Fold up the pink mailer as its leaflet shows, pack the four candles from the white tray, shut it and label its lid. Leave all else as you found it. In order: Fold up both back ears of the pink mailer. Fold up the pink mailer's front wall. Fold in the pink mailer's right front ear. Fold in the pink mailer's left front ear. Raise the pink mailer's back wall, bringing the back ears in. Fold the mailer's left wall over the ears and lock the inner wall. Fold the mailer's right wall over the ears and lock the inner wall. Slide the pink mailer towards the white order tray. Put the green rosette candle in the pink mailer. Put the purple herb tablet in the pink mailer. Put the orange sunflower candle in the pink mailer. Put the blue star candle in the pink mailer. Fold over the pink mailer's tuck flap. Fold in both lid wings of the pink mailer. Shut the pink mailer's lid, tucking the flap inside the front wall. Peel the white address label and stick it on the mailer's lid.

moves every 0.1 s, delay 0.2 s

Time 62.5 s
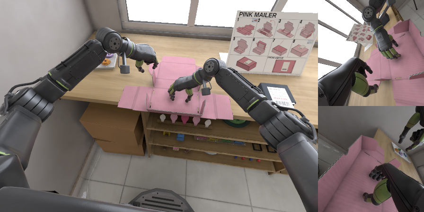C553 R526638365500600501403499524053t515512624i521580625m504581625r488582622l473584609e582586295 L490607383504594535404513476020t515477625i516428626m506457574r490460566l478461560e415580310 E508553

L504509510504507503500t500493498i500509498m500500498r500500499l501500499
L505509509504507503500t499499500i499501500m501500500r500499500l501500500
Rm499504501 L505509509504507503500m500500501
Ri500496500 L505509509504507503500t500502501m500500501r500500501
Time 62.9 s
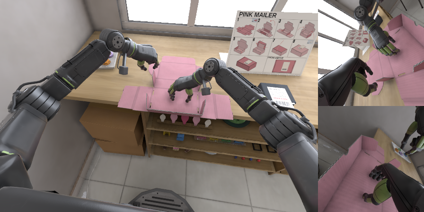C553 R526638365500600501403500524053t515513625i521580625m504581625r488582622l473584609e582586295 L492610388505591540401510489012t515472624i515435625m506457573r490460566l479461559e419581312 E508553

Ri500496501 L505508509504507502500
L504509509504507502500
Rt500494500 L505508508503507503500
Rm500504501 L504505506502504502500
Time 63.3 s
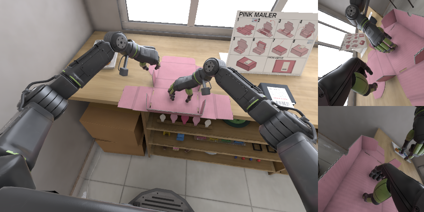C553 R526638365500600501403500524054t515512625i521580625m504581625r488582622l473584609e582586295 L493614392506589545400507500015t515475625i515432626m506457574r490460566l479461560e423581314 E508553

L502502502
Ri500497500
hold
hold
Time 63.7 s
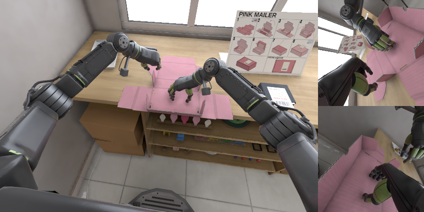C553 R526638364500600501403499524054t515512625i521580626m504582625r488582622l473584609e582586295 L494616394506588547400505504015t515475625i515432626m506457574r490460566l479461560e425581314 E508553

Rm500503501
Ri501497501 L501502501
L501510504
L502517506500501501500
Rt500498500 L502519507
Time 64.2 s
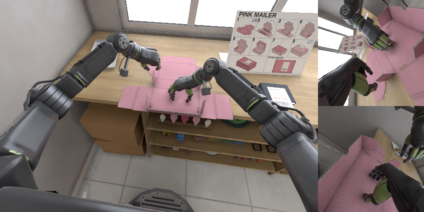C553 R526638365500600501403499524057t515510625i521581626m504582625r488582622l473584609e582586295 L494618394506588547400505504015t515475625i515432626m506457574r490460566l479461560e426582314 E508553

Ri500497500m500502501 L502518507
L501518506
Rt500499500 L501516505
Rm500501501
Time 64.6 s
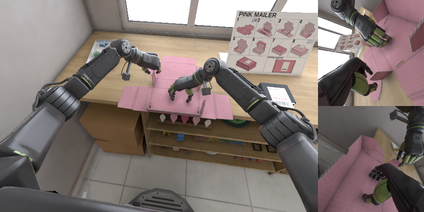C553 R526638365500600501403499524057t515510624i521581626m504582625r488582622l473584609e582586295 L494626397506588547400504505015t515475625i515432626m506457574r490460566l479461560e431584314 E508553

L501501501
L501499500500500500500t500495500i500505500
Rt500501500 Lt500494500i500506500
Lt500494500i501506500
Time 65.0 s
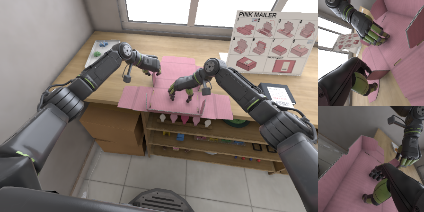C553 R526638365500600501403499524057t515510624i521581625m504582625r488582622l473584609e582586295 L494628398506588547400504505014t515474625i515433626m506457574r490460566l479461560e432584315 E508553

Rm500500501 Lt500495500i501506500
Lt500495500i501506500
Rt500502500 L500500500t500495500i501506500
Lt500495500i501506500
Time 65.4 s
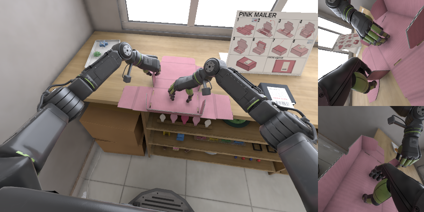C553 R526638365500600501403499524057t515510624i521581625m504583625r488582622l473584609e582586295 L494628398506588547400504505003t515466625i516441626m506457574r490460566l479461560e432584315 E508553

Rt500503500m500499501 Lt500495500i501506500
Lt500495500i500505499
Lt500498499
Rt500504500 Lt500491497i501509497m500500499r500500498l500500499
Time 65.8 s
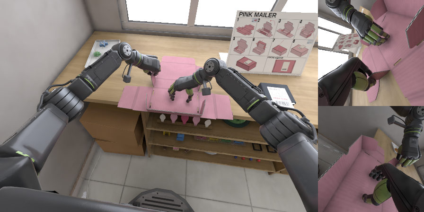C553 R526638365500600501403499524057t515510624i521581625m504583625r488582622l473584609e582586295 L494628398506588547400504505000t515462625i516446626m506457574r490460566l479461560e432584315 E508553

Rm500498501 L500496494t502485494i503515494m500500497r500500497l500500497
L499490487t502482493i504518492r500500497e482499496
Rt500505500 L499489481t502483493i503518492m500500497r500500497l501500497
L500491479m500500497r500500497l501499497
Rm500497501 L502493478m500500497r500500497
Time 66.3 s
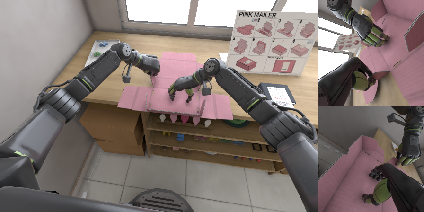C553 R526638364500600501403499524057t515510624i521581625m504583625r488582622l473584609e582586294 L493626394506588547400504505000t515460624i516447626m506457572r490460563l479461557e426584313 E508553

Rt499506500i499497500 L503495477m500500497r500500497l500500498
L503499477m500500497r500500497l500500498
Rt499507500 L504502478
L504505478t504484494i503518492m500500497r500499498l500499498
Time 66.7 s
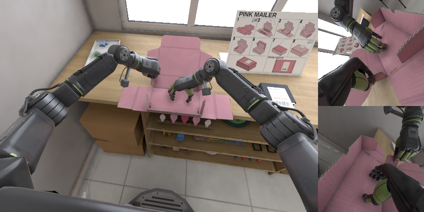C553 R526638364500600501403499524057t515510624i521581625m504583625r488582622l473584609e582586294 L494624385506588547400504505000t514460624i516447626m506457568r490460560l479460554e419586309 E508553

R507519496498500496500m500496501 L504509479
Rt500507500 L503512480
L501514481t505484494m500499498r499499499l500499499
L501511486
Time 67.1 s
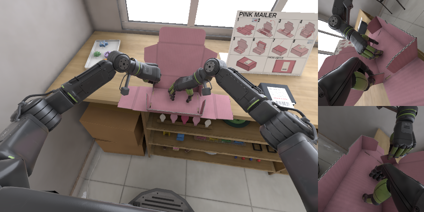C553 R526638364500600501403500524056t515511624i521581625m504582625r488582622l473584609e582586295 L495626377506588547400505505000t514460624i520448626m506457565r491459557l479460552e415589306 E508553

Rt500508499
Li500518492r500499499
Rm500495500
Rt500505500i500497501 Lt506483494m500499500r500498499
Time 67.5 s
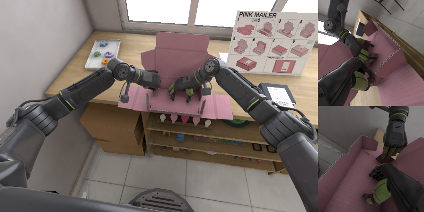C553 R526638364500600501403500523054t515513624i521581625m504582625r488582622l473584609e582586295 L495629373506588547400505505000t514460624i520448626m506456563r490459557l478459551e413590304 E508553

hold
Rt500503501 L502503498t509476489i505525488r500499500
Rt500502500m501497500 L502506498t510469485i507530484
Rt500501500m501499500 L502508498t510469484i507531483
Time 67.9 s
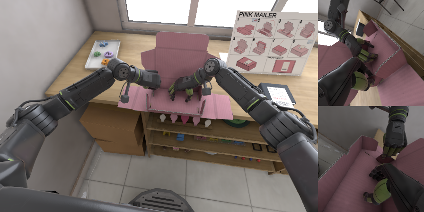C553 R526638365499600501403499523049t515516624i521581625m504579625r488582622l473584609e582586295 L495629373506588547400505505000t513460624i516448626m506455563r490457556l478459551e413590304 E508553

Rt500499500m500502500 L501510499
R506519496t501498500m500503500 L501511500
Rt501497500m500503500 L501512501
Rt501496501i501496500m500502500 L500512502
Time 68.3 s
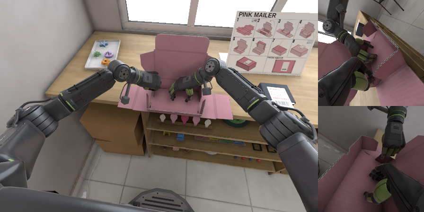C553 R526638365499600501403499524049t514517624i520582626m504579625r488582622l473584609e582586295 L495631373507588547400505505000t514459624i516448626m506455563r490457556l478459551e413591304 E508553

Rt502496501
R506520497t502495501
Rt502494501
Rt502494500i501496500
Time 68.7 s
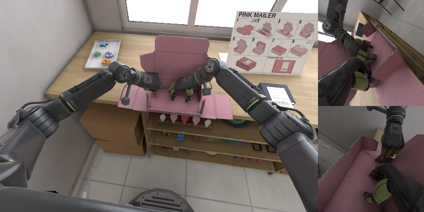C553 R526638365500600501403500524050t514516624i520582625m504580625r488582622l473584609e582586296 L495631373507588548400506505000t514459623i516447626m506455563r490457556l478459551e414592304 E508553

R508513496498502497500t502483500i502506501m499512500r500509500l500506500 L500512502
R509498495499505497500t503468497i502521500m500519500r500521500l500515496 L500514502
R509481495499508498500t502470495i503525497m500531498l500516494 L499515501t505471485i507532482
R505466497500509499500t500486498i501519497m500521499l500513494 L498516501
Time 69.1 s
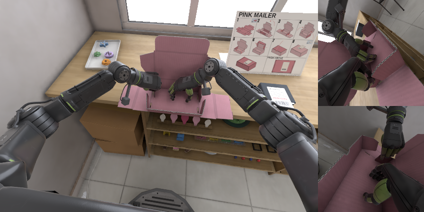C553 R527638364501600501403501526066t516505625i521586626m504587625r488587622l472589609e584587294 L496631373508588548400506505000t514459623i516447626m506455563r490457556l478459551e414592304 E508553

R505462498501509500500t498499500i499505499m500507500r500507499l499507496
R505465497502510501500t498504502m500497501l499505497
R506471496502512501500r500503500
R506479495502515501500e519493492 L498516501
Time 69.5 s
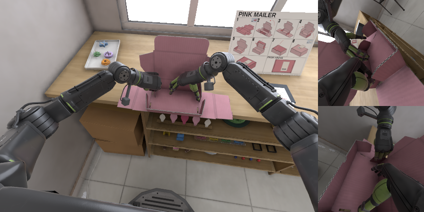C553 R530624362502600501408501539096t516485622i522607623m504610625r488605621l473602604e592583292 L496631373508587548400506505000t513458623i516447626m506455563r490457556l478459551e413592304 E508553

R506487494502518502500m500499500
R507494492502520502500
R508499491503522502500
R507501490503523502500
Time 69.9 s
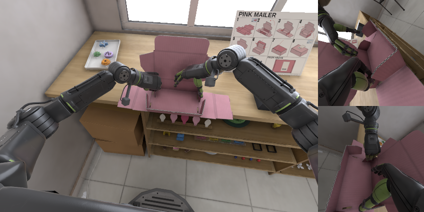C553 R532616359500600505420498560096t515487623i521606624m504607625r488607622l473601604e600582287 L496631373508587548400506505000t513458623i516447626m506455563r490457556l478459551e413592304 E508553

R507501490503523502500 L497517501
R507500490503523502500
R507500491503523502500
R507501491503523502500
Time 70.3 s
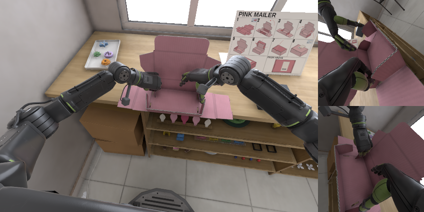C553 R536616355500599510446492583096t515487623i521606624m504607625r488607622l473601604e605586281 L496631373508587548400506505000t513458623i516447626m506455563r490457556l478459551e413592304 E508553

R507501491503523502500
R507501491503523502500
R507501491503523501500
R507501492503523501500
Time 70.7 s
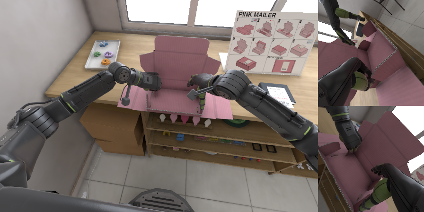C553 R539616350502599515478486596096t515487623i521606624m504607625r488607622l473601604e604591277 L495631373508587548400506505000t513458623i516447626m506455563r490457556l478459551e413592304 E508553

R505503493503521502500
R504507494502517501500
R504511498501512500500
R503514502501507500500
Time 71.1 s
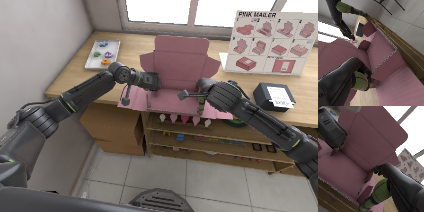C553 R542616346505598519511481597096t515487623i521606624m504607625r488607622l473601604e600596277 L496631373508587548400506505000t513458623i516447626m506455563r490457556l478459551e413592304 E508553

R502513507500504500500
R501510511
R501506513e500497503
R502504514
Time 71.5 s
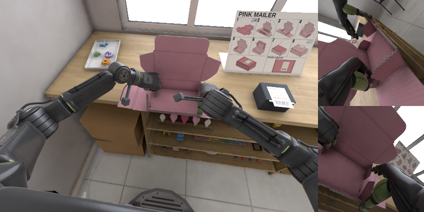C553 R543622347506598519521480596096t515487623i521606624m504607625r488607622l473601604e598599276 L495631373508587548400506505000t513458623i516447626m506455563r490457556l478459551e413592304 E508553

R503504513t500502501
R502506510
R501506507 L498517501
Rt501503501
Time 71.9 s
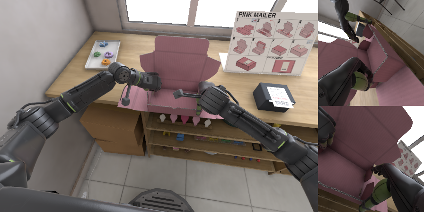C553 R544624352506598519521480596096t515486622i521606624m504607625r488607622l473601604e597598277 L496631373508587548400506505000t513458623i516447626m506455563r490457556l478459551e413592304 E508553

hold
hold
R500503502
R500505502t500502501
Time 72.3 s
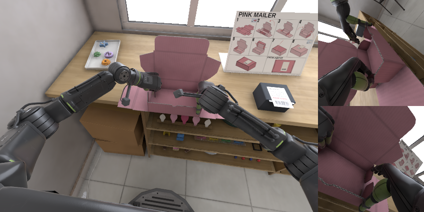C553 R544625353506598519521480596096t515487623i521606624m504607625r488607622l473601604e597598277 L496631373508587548400506505000t513458623i516447626m506455563r490457556l478459551e413592304 E508553

R500507502
R500508502
R500508502
R501510502
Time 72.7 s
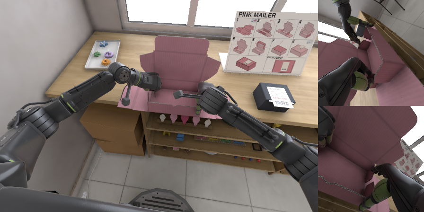C553 R544626353506598520521479596096t515488623i521606624m504606625r488607622l473601604e597599277 L496631373508587548400506505000t513458623i516447626m506455563r490457556l478459551e413592304 E508553

R501510502
hold
Rm501499502 L499518502
Rt501500500
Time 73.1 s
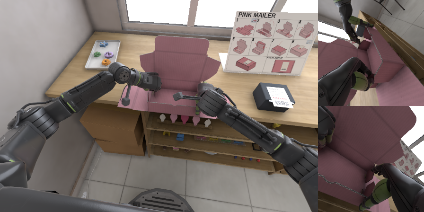C552 R544627353507597522521477595096t515489623i521606624m503607624r488607622l473601604e597599277 L496631374508587548400506505000t513458623i516447626m506455563r490457556l478459551e414592304 E508553

Rm501498502 L498518501
R501510503
R501512503m501498502
R501513502
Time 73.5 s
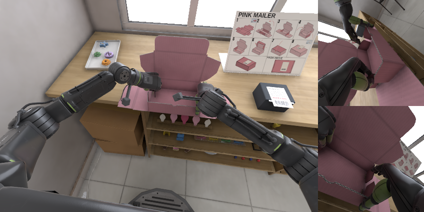C552 R544627354507597523521476595096t515488623i521606624m504607625r488607622l473601604e597600277 L496631374508587548400506505000t513458623i516447626m506455563r490457556l478459551e414592304 E508553

hold
R501513502
hold
R501514502
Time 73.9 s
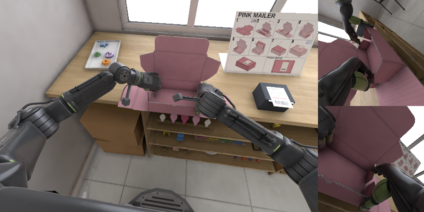C552 R544627354507597524521475595096t516488623i521606624m504607625r488607622l473601604e597600277 L496631374508587549400506505000t513458623i516447626m506455563r490457556l478459551e414592305 E508553

Rt499500500
Rm502498503
hold
Rt500501500
R501515503 L501502503499500500500t504479491i505524489
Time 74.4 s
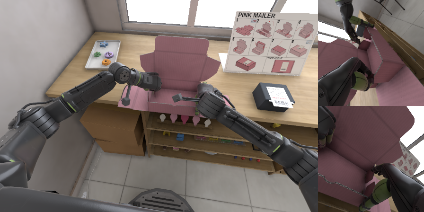C552 R544627354507597525521474594096t515487623i521606624m503607625r488607622l473601604e597600277 L496631374508587549400506505000t513458623i516447626m506455563r490457556l478459551e414592305 E508553

L501501502499501501500t501494498i501507498
R501514501m503496502 L501501501500501501500t500501500i500499500
Rm503493502 L499499500500501501500t500503500i500497500
Rm503492502 L497497502t500505499i500494499m500500501
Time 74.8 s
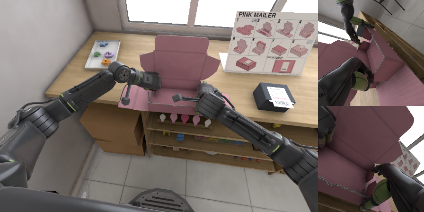C553 R544627354508597525521474594096t515488623i521606624m503611625r488607622l472602604e597600275 L496631373508587548400506505000t513460624i516445626m506455563r490457556l478459551e413592303 E508553

Rt501501500m502490502 L496495503499500501500t501515500i499485499m500499503r500500503l501502503
R501513499m502489503 L496494504t501512501i498487499m500502506r500502506l500502505
Rt501502500m502488503 L496494504499500501500i499493500m500504506r500501504l500501504
Rm502487503 L495492501t501502501m500501506r500502505l500500502
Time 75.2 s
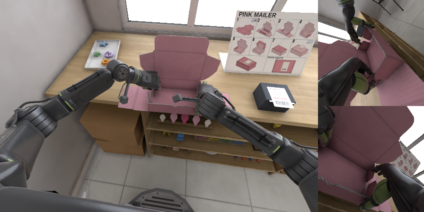C553 R544627353508597525521474594096t515488623i521606624m504611624r488607622l472602604e597600275 L494629374507588548400505506013t514472624i515433625m506455566r490458559l479460554e413590304 E508553

R500514499t500502501m502486504 L494478495498499500500i500501500m500500505l500500502
Rt500503501m502486504 L493464490497496500500r500502503
Rm502485504 L492465489494492499500r500500502
Rm502484504 L493475491490489498500m500500501r500500502l501500502
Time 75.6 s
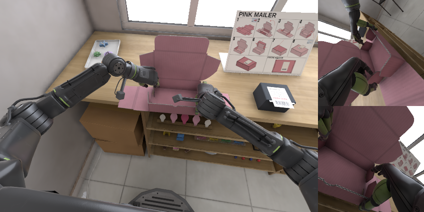C553 R544627354508597525521474594096t516490623i521606624m504611624r488607622l472602604e597600275 L491620372505589546400504503015t514474625i515432625m507457573r490460564l478461557e409586304 E508553

Rt500501500m502483504 L494483496486485498500
Rm502482504 L494489498484481498500
Rm502481504 L494493499483480497500l500500501
Rm502481503 L494494498482480497500
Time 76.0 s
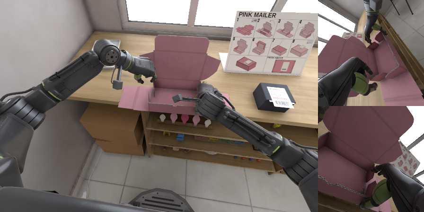C553 R544627354508596525521474594096t516491623i521606624m504610625r488607622l472602603e597600275 L487611368500596528402506480015t515474625i515432625m507457574r490460566l479461559e408583306 E508553

Rm502480503 L494493499482480497500
L494493499485481497500
Rm502479503 L496496499491489499500
hold
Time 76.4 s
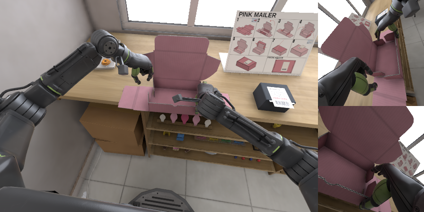C553 R544627354508596525521473594096t516491623i521606624m504610624r488607622l472602603e597600275 L484609366500600503413501451015t515474625i515432625m507457574r490460566l478461559e409581307 E508553

Rm502478503
L501501501500500500500
R500515497m502477503
Lt500505501i500494502m499499505r500500501
Rm502477503 Lt500517502i500481502m499496522r500501515l501503507
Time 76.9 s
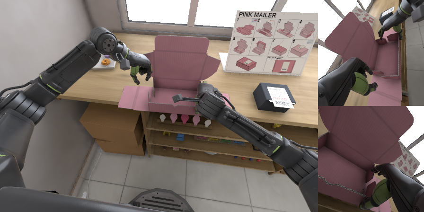C553 R544627354508596525521473594096t516491623i521606624m504609624r488607622l472603603e597600275 L484608366499600500415500448015t515474625i515432625m507457574r490460566l478461559e409581307 E508553

Rm502476503 Lt500529501i503473501m497474544r498490540l501499528
Lt501531497i504474498m496451543r497456553l497473546
Rm502475503 Lt501522496i506481496m499443526r496441538l492443538
Rt499501500 Lr500450514l492444516
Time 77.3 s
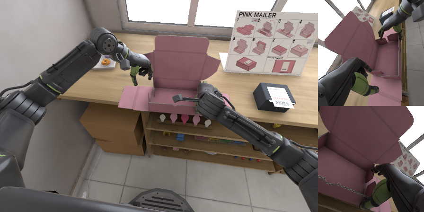C553 R544627354508596526521473594096t516491623i521606624m504609624r488607622l472603603e597600275 L484609366499600500415500448056t514497627i516408628m504444610r489457596l480463579e409581307 E508553

Rm502474503 Lt500504499m501482500r501475501l497465496
Lr501487498l500484493
Rm502473503 L500500500500499500500t500496501i500500499m500503500r500500499l501502501
L495502495501490499500t500489501i500509500m500512500r500509499l500512503
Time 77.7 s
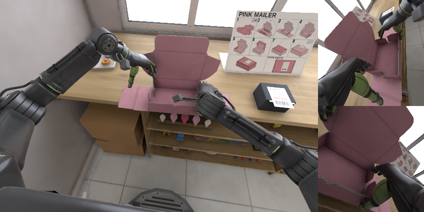C553 R544627354508596526521473594096t515491623i521606624m504609625r488607622l472603603e597600275 L484609366499600500414500448096t515512623i521399626m504395625r488399623l472404606e409581307 E508553

L489506488503477497500t500487501m500512500r500511499l500511504
Rm501473503 L484509484505471496500t500487500i500507499m500512500r500511500l500510501
L482510483506471496500t500488500i500507499m500512500r500512500l500513500
R500515496m501472503 L479510484508472495500t500488500i500510499m500512500r500512500
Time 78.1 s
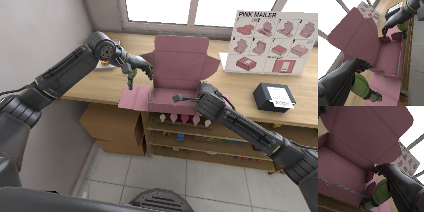C553 R544627354508596526521473594096t515490623i521606624m504608625r488607622l472603603e597600275 L481610362502600503429504430078t515500624i521408626m504406625r488406621l473413609e402584300 E508553

L475510485511472495500t500488500i500510500m500512500r500512500l500505500
Rt500502500m502472502 L473511486513474495500t500489500i500512500m500512500r500512500l500505500
Rm502472502 L473511487515476495500t500490500i500512500m500512500r500511500
L476511489515479496500t500492500i500505500m500505500r500505500l500503500
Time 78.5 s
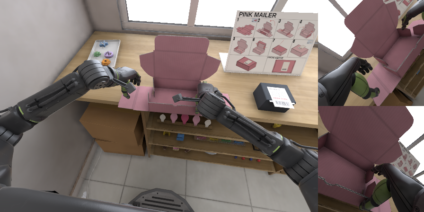C553 R544627354508596526521473594096t515490623i521606624m504608625r488607622l472603603e597600275 L471615356505598519464520409051t515485624i521419625m504421625r488421622l472424609e392589287 E508553

Rm502471502 L481510492514484497500t500497500i500505500m500504500r500503500e493511475
L487510494513489499500t500501500i500501500m500501500e496509480
L491511495512492500500t500495499i500505499m500503499
Rm501471501 L494511496512495500500t500498500i500502500m500501500
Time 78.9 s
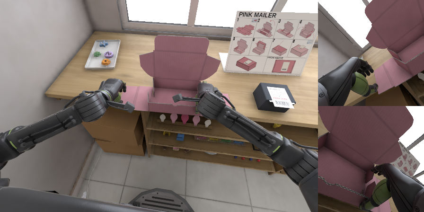C553 R544627354508596526521473594096t516491623i521606624m505607625r488607622l472603603e597600275 L461619352503591541492542409033t515477624i521429626m504430625r488430622l472428609e388594275 E508553

L495510497512497500500t500492499i500504500m500502500
L495510497511497501500t500501500i500499500m500499500
L495511497511496501500i500499500m500499500
L495511497512496500500
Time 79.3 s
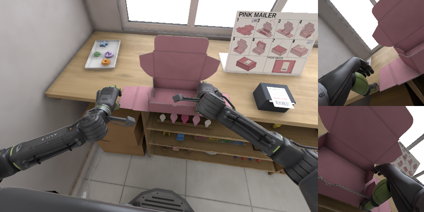C553 R544627354508596526521473594096t516490622i521606624m505607625r488607622l472603603e597600275 L457623350500582557499557418026t515473624i521432625m504432625r488430622l472428609e388599267 E508553

Rm500472501 L495511497512497500500
L495511497511497501500
L495510497511497501500
L498507498508498500500
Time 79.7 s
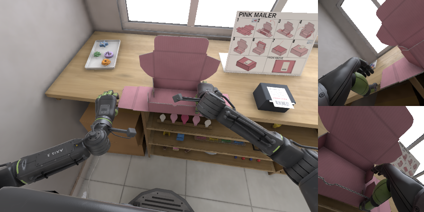C553 R544627354508596526521473594096t516490622i521606624m505606625r488607622l472603603e597600275 L455628349497571571503571429030t515476624i521431625m504431625r488430622l472428609e390603261 E508553

hold
hold
L501499501
hold
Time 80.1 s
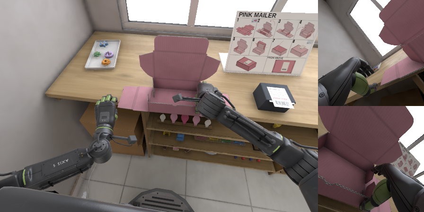C553 R544627354508596526521473594096t516490622i521606624m504606625r488607622l472603603e597600275 L453630349495564577505577436030t515476624i521431625m504431625r488430622l472428609e392605258 E508553

hold
hold
Rm500474502
hold
hold
hold
Rm501475502
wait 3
